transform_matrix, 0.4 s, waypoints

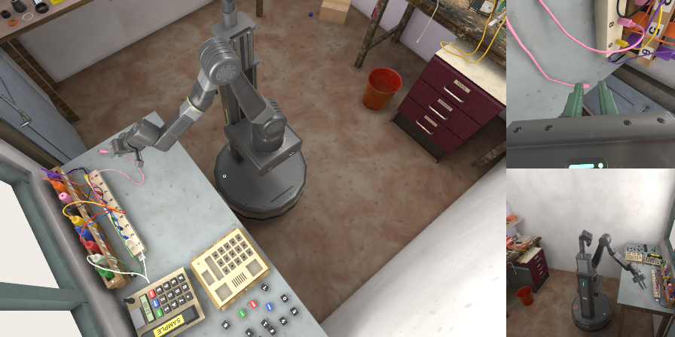R -145 -580 92, -42 -59 -69, 0 -76 65, 21. Base. Camera 617 -469 1155, -34 23 -91, 60 80 -2
matrix: 0.909 -0.002 -0.416 -0.145 -0.271 -0.761 -0.589 -0.580 -0.315 0.649 -0.693 0.092; gripper: 0.021
base: 0.000 0.000 0.000

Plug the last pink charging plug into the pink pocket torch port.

matrix: 0.653 0.596 -0.467 -0.201 0.320 -0.776 -0.543 -0.583 -0.686 0.206 -0.698 0.066
